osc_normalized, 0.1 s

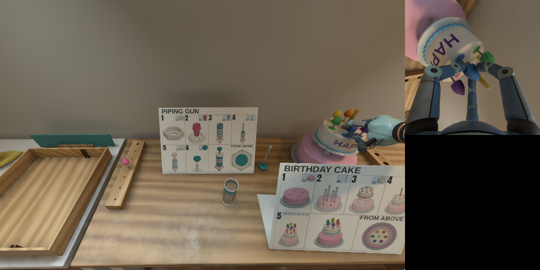R 469 -393 1057, 81 -6 -58, 58 2 81, 25, tips 0 -23 146, 15 8 146, -19 10 146. Base. Head -6 42. Camera 60 202 1446, 74 -7 -67, -10 -100 0

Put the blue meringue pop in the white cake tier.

[0.000, 0.000, 0.000, 0.000, 0.000, 0.000, 0.85, 0.000, -0.027, 0.013, 0.017, 0.020, 0.010, -0.017, 0.016, 0.010, 0.000, 0.000, 0.000, 0.000, 0.000]
